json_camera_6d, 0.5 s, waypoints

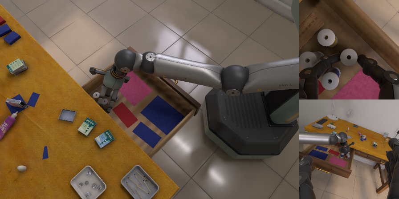R 145 -493 697, -61 78 -16, -78 -62 -10, 126, tips 0 -75 145, 23 74 147, 0 74 147, -23 74 147. L -180 -49 919, -44 34 83, 9 -90 42, 26, tips 0 23 145, 23 -103 129, 0 -21 146, -23 -103 129. Camera 841, -2 -43 -90
{"right": {"position": [0.145, -0.493, 0.697], "rotation": [0.172, -0.063, -0.983, -0.776, -0.623, -0.096], "gripper": 0.126, "thumb": [0.000, -0.075, 0.145], "index": [0.023, 0.074, 0.147], "middle": [0.000, 0.074, 0.147], "ring": [-0.023, 0.074, 0.147]}, "left": {"position": [-0.180, -0.049, 0.919], "rotation": [-0.895, -0.258, -0.363, 0.092, -0.904, 0.417], "gripper": 0.026, "thumb": [0.000, 0.023, 0.145], "index": [0.023, -0.103, 0.129], "middle": [0.000, -0.021, 0.146], "ring": [-0.023, -0.103, 0.129]}}

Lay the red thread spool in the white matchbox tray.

{"right": {"position": [0.146, -0.493, 0.697], "rotation": [0.173, -0.061, -0.983, -0.776, -0.624, -0.097], "gripper": 0.126, "thumb": [0.000, -0.075, 0.145], "index": [0.023, 0.074, 0.147], "middle": [0.000, 0.074, 0.147], "ring": [-0.023, 0.074, 0.147]}, "left": {"position": [-0.181, -0.046, 0.919], "rotation": [-0.895, -0.258, -0.365, 0.091, -0.904, 0.417], "gripper": 0.009, "thumb": [0.000, 0.014, 0.145], "index": [0.023, -0.103, 0.129], "middle": [0.000, -0.012, 0.147], "ring": [-0.023, -0.103, 0.129]}}
